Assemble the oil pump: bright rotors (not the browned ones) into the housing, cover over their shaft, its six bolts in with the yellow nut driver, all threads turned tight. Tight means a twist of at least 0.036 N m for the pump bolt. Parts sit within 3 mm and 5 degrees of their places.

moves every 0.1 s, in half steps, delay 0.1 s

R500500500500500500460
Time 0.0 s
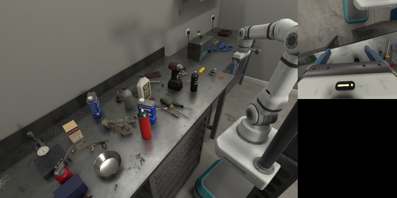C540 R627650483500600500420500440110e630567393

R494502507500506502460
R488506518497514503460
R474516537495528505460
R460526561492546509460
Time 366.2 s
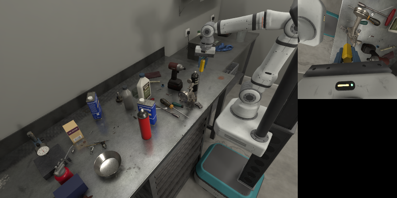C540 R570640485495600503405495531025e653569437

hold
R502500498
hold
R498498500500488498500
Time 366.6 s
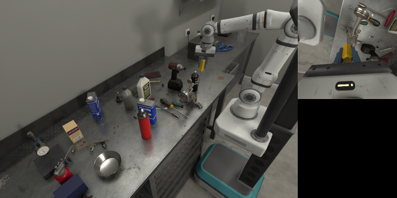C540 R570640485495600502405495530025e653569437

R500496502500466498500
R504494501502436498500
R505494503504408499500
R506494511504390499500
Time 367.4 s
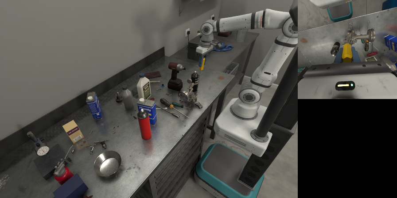C540 R570639488496600501431498428025e652569437

R497498516507382497500
R494498517505382497500
R494498517505382497500
R496500511507382497500
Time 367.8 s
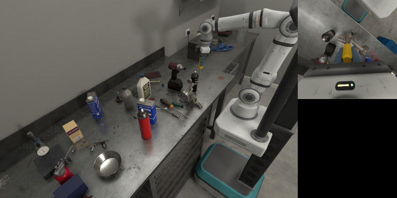C540 R570638491496600502506502400025e649568438

R499502514506382499500
R498500518504380499500
R496500520505380497500
R495502513507386497500
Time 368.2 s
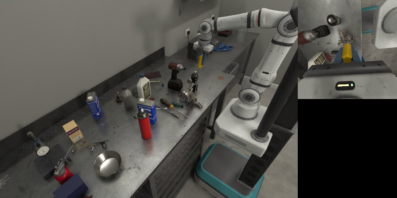C540 R569639494496600502578505437025e647568439

R492504507507398497500
R495504505504422499500
R489504506500454498500
R496504501500482500500
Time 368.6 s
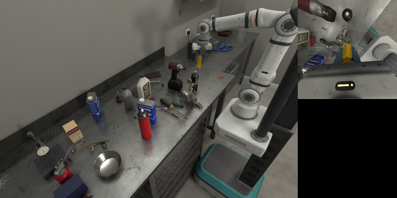C540 R568640496496600503600505496025e646568440

R499502496
hold
R500498500500500500500
hold
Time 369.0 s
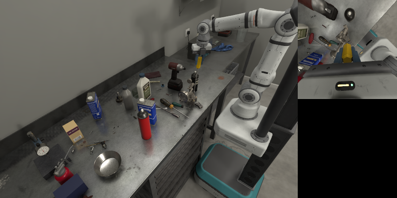C540 R567640496496600503600504500025e645568440

hold
hold
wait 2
R502500500
R502500500500502500500
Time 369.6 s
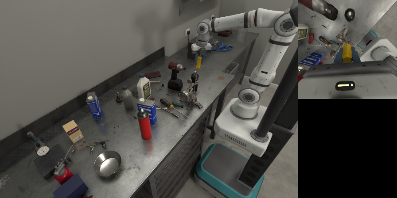C540 R567640496496600503600504500025e645568440

R502500502
hold
hold
hold
hold
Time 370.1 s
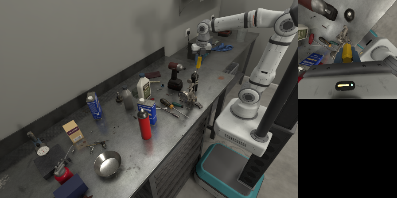C540 R567640496496600503600504499025e645567440

R500500500
R498500502
R496502501
R495500503
R495502503
R495502503
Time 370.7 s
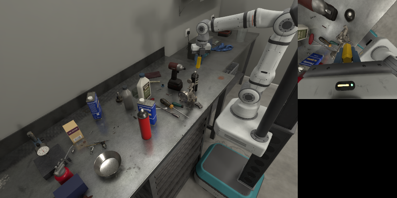C540 R567640497496600502600504499025e644567441

R498504502
R502506498
hold
hold
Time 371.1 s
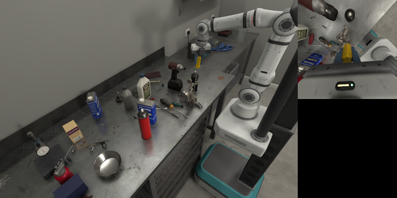C540 R567640497496600503600504499025e644567441

hold
hold
R500502500
R500496500
R504496499
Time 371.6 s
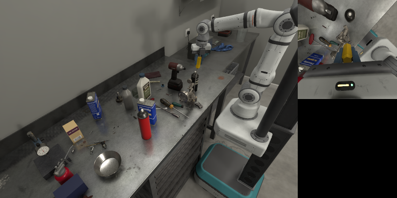C540 R567640497496600503600504499025e644567441

R507496497
hold
R500500500
hold
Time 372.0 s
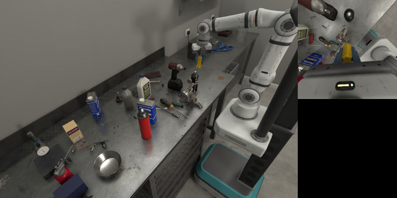C540 R568640496496600503600504499025e645568440

hold
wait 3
R498500500
R497500497500502500500
hold
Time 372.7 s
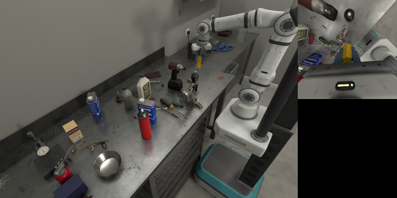C540 R567640496496600503600504499025e645567440

hold
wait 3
R502500500
R502500502
hold
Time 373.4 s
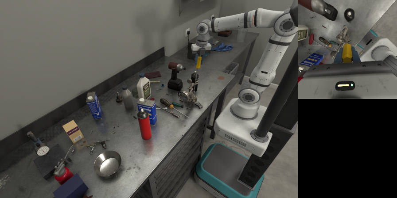C540 R567640496496600503600504498025e645567441

R500500502
R498500502500498500500
R495500503
R495502505
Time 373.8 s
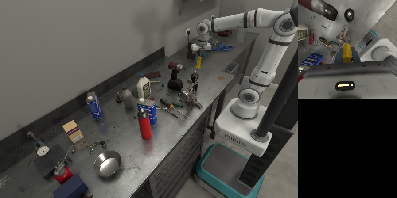C540 R567640497496600503600504499025e645567441

R495502503
R500504500
hold
R502502498
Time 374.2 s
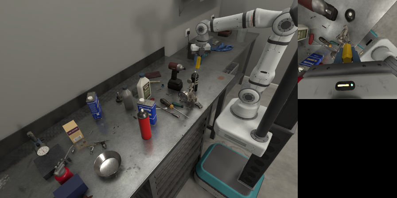C540 R567641497496600502600504499025e644567441

hold
hold
hold
R500498500498548502500
R502498502495594503500
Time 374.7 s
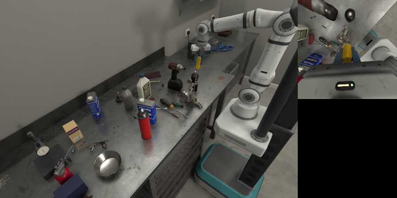C540 R567641497496600503600504497025e644567441

R500500500495620503500
R500500500495620503500
R500500500495620503500
R498498500495616503500
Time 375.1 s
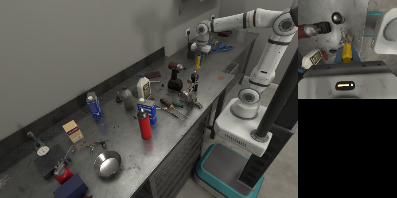C540 R567641497496600502574505433025e644567441

R500498498497590503500
R498498500498562502500
R498500502498544502500
R498500502498540502500
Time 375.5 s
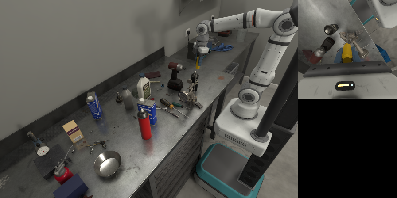C540 R567641497496600502515503401025e644567441

R498500498500540502500
R502498498499546504500
R500498502497572503500
R502498502495600505500
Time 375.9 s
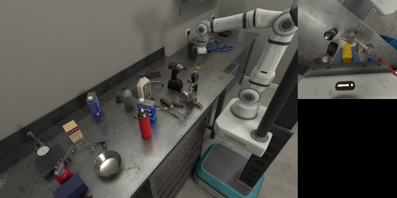C540 R567641496496600503489502401025e644567441

R502500500495616505500
R503500497497620505500
R498498502495622503500
R496498499495622503500
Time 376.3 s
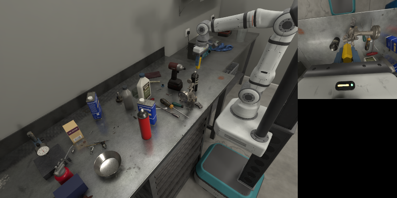C540 R567641496495600502425498434025e644567441

R496500501495620503500
R502500498497620505500
R502498502495622505500
R502498502495622505500
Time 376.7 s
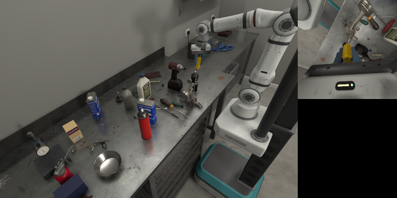C540 R567641496495600503403495523025e644567441

R498498502495622503500
R498500498497622503500
R500500502495622503500
R499500504495620503500
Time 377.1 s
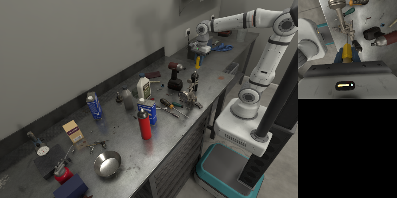C540 R567641496496600502444496583025e644567441

R500498502495620503500
R500498498497614503500
R498492498500576502500
R503488503500524502500
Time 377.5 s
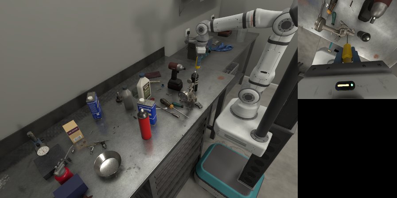C540 R567641497496600503531499595025e644567441

R500490502502456498500
R500496498505404497500
R502498500505378497500
R502500498505374497500
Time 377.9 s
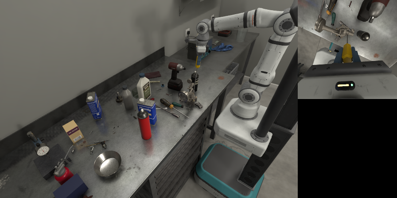C540 R567640497496600503494497600025e644567441

R502500498505374497500
R502500500505372497500
R502500500505372497500
R502500502505372497500
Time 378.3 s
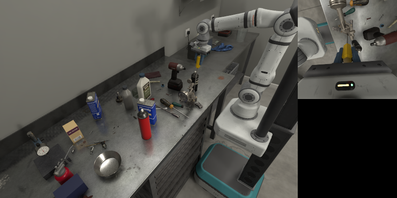C540 R567640497495600503426495567025e645567441

R502498498507372497500
R500498502505372497500
R496498501505372495500
R496500501505372495500
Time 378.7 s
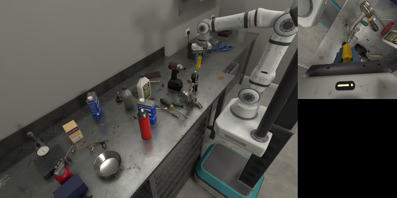C540 R567640497495600502404496474025e644567441

R503500497507372497500
R509498496506372499500
R502498500505372497500
R496500501505372495500
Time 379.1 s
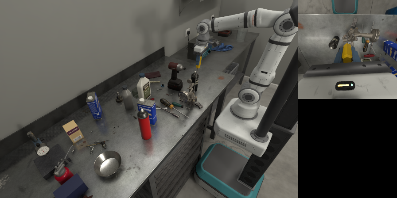C540 R568640496495600503450500414025e645568440

R496500501505372495500
R502498500505372497500
R509498498506372499500
R506500499506372499500
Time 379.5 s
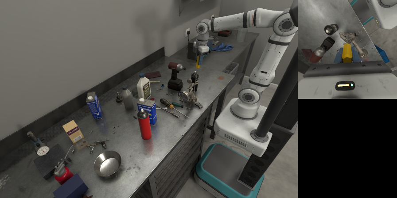C540 R567640497496600502535503407025e644567441

R500500502505372497500
R496498501505372495500
R497502503505372497500
R500502500504380499500
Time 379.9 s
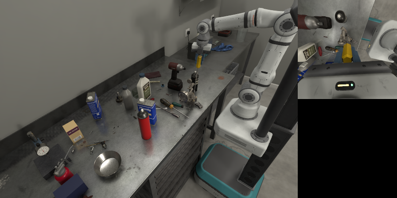C540 R567640497496600502598504479025e644567441

R499500496504422499500
R497498497502466498500
R500500500500494500500
hold
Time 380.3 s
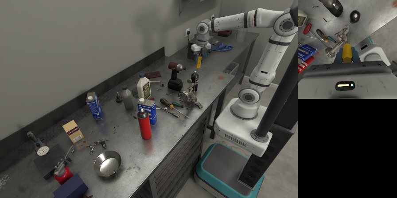C540 R567640496496600503597503525025e645567441

hold
R500498500
hold
hold
R498500500
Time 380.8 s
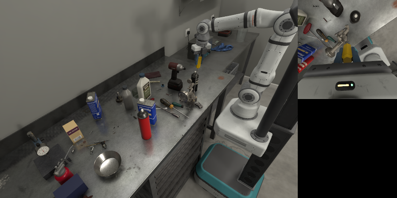C540 R567640497496600502597504525025e645567441

R498502502500498500500
R496502501
R496502501
R494500501
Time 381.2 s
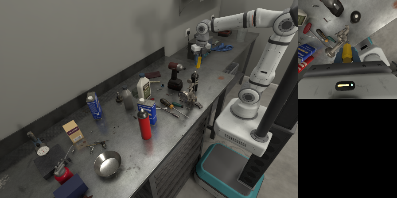C540 R567641497496600502597503526025e644567441

R494502501
R498504502
R502504498
hold
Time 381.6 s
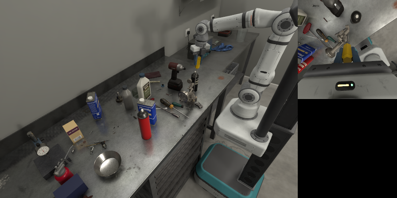C540 R566641497496600502597503526025e643567442

hold
R500500500
hold
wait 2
R500498500498550502500
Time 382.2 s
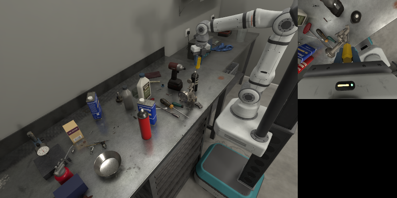C540 R567642497496600502596503526025e644567441

R502498500495600503500
R500498498495626503500
R498500498495626503500
R498498498495626503500
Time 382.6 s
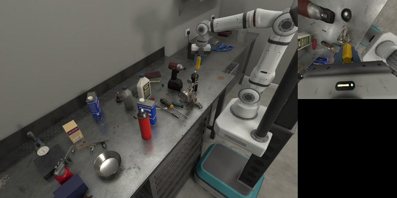C540 R567641497496600502596505472025e644567441

R502498502493628505500
R502498502493628505500
R502500498495628505500
R498500498495628503500
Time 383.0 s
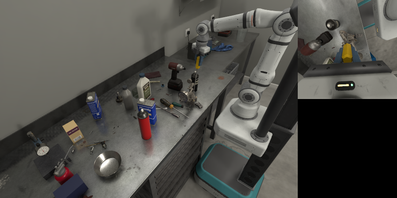C540 R567641497496600502539504408025e644567441

R497498497495628503500
R495498503493628503500
R500500500495628505500
R500500502495628505500
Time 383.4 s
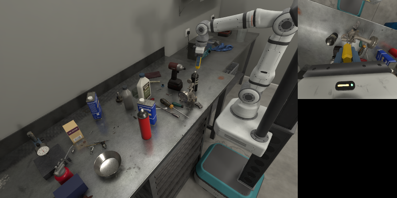C540 R566641497496600502454500411025e644567441

R502498502495628505500
R500498500495628505500
R502500500495628505500
R503500497497628505500
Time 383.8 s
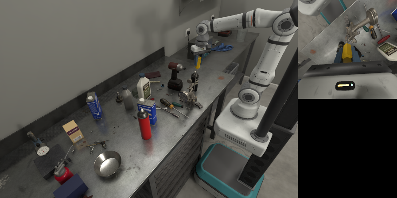C540 R567642497496600502400496491025e644567441

R498498502495628503500
R496498499495628503500
R498498502495628503500
R502500502495628505500
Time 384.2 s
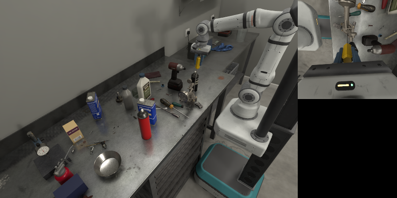C540 R567641497496600502423495564025e644567441

R502500502495628505500
R498500502495628503500
R498498498497620503500
R502494500497580503500
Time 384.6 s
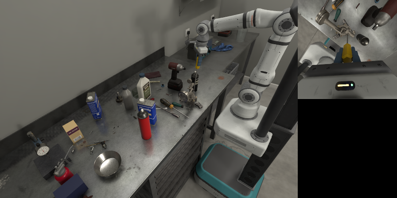C540 R567642497496600502512498599025e644567441

R502488502500526502500
R498488502502458498500
R498496500505404497500
R502500500505378497500
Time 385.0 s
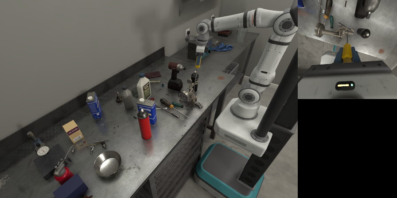C540 R567640497496600503525498597025e644567441

R502500498505374497500
R502498500505374497500
R500498500505372497500
R502498500505372497500
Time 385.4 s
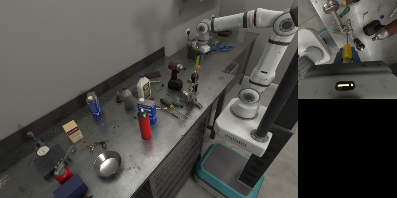C540 R567640497496600503443495582025e644567441

R502500500505372497500
R503500497507372497500
R503500497507372497500
R502498502505372497500
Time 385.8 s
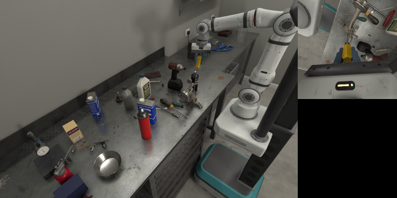C540 R567640497496600502400495507025e644567441

R502498502505372497500
R500500502505372497500
R503500497507372497500
R502500498507372497500
